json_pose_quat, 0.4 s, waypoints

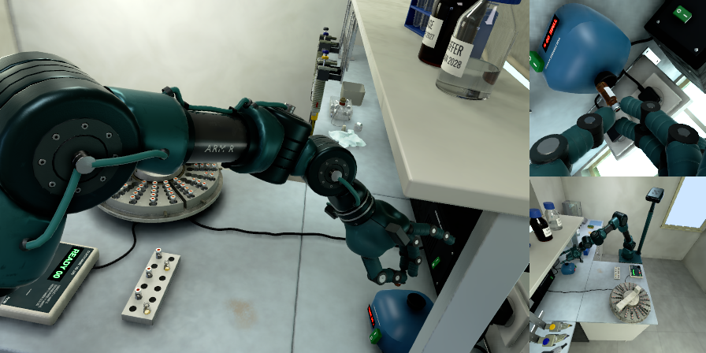R 456 -584 1054, 4 -68 -73, 67 -52 53, 1, tips 0 -12 144, 35 82 143, 12 10 147, -12 5 145, -35 82 143. Camera -47 -367 1525, 83 5 -55, 13 -99 11
{"arm": {"position": [0.456, -0.584, 1.054], "rotation": [0.348, 0.866, 0.341, -0.112], "gripper": 0.001, "thumb": [0.000, -0.012, 0.144], "index": [0.035, 0.082, 0.143], "middle": [0.012, 0.010, 0.147], "ring": [-0.012, 0.005, 0.145], "little": [-0.035, 0.082, 0.143]}}

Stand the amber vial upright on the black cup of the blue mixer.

{"arm": {"position": [0.448, -0.618, 1.047], "rotation": [0.352, 0.869, 0.330, -0.114], "gripper": 0.000, "thumb": [0.000, -0.008, 0.142], "middle": [0.012, 0.003, 0.144], "ring": [-0.012, 0.004, 0.145]}}
